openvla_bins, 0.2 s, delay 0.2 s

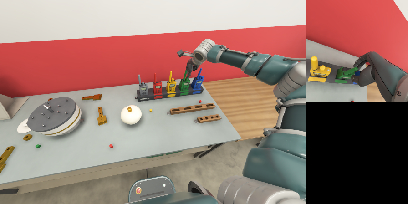R 233 -184 676, 0 65 76, 16 -75 64, 24, tips 15 27 125, 23 67 126, 6 66 126, -10 41 63, -22 39 57. Base. Head -9 50. Camera 1377, 0 -64 -77

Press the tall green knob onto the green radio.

130 126 134 123 130 127 65 128 128 128 128 128 128 128 128 128 128 128 128 128 128 128 128 128 128 128 128
